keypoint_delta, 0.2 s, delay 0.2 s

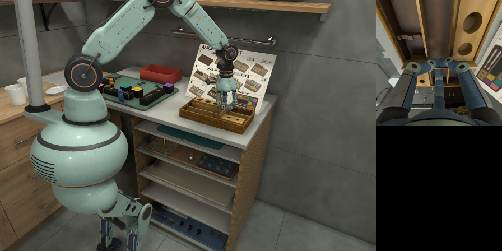R 184 497 1042, 8 100 -3, 87 -6 49, 1, tips 0 -7 146, 6 3 146, -10 5 147. Base. Camera 1390, 1 50 87, 100 -2 0

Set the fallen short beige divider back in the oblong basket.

R497502499504500503497501499t499509495i487493492m515491491
